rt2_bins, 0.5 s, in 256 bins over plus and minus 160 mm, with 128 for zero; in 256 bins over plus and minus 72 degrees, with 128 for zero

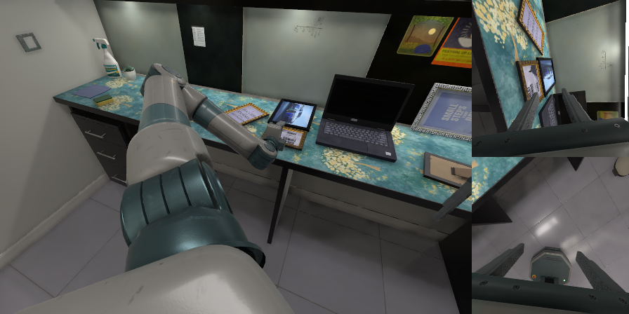R 596 87 205, 0 0 -100, 0 -100 0, 128. L 502 665 127, 68 68 -27, 19 19 96, 56. Head 69 41. Camera 85 81 603, 27 70 -66, 93 -36 0

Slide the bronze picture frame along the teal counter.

0 128 128 128 128 128 128 0 127 128 128 128 128 128 142 128 128
